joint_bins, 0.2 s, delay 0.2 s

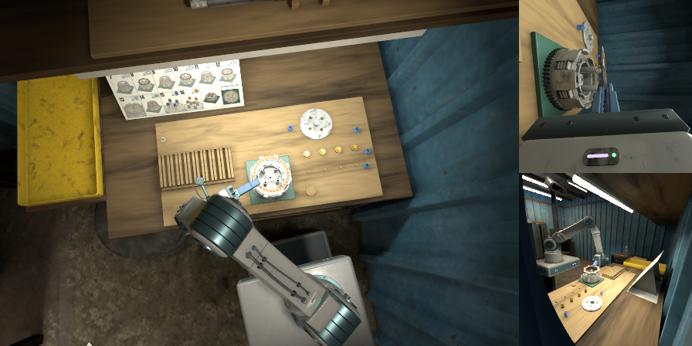R joints -34 52 11 114 -67 96 81, 444 96 122, 29 -95 -14, 4 -13 99, 2. Torso joints 565. Base. Camera 284 122 1128, 18 -5 -98, -23 -97 0

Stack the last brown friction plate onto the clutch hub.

128 130 128 127 128 127 129 0 128 128 128 128
